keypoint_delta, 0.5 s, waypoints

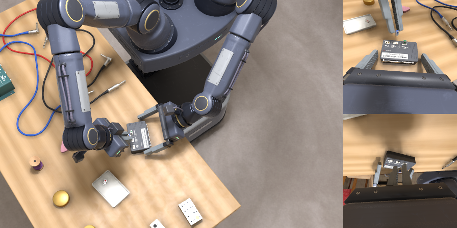R -99 1216 529, 45 82 36, -63 0 78, 10. L -43 1253 557, -80 58 -16, -19 0 98, 110. Camera 1280, 3 89 45, 100 -3 0

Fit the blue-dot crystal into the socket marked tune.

R500504501493501507505501492 L496506499500500499501499499
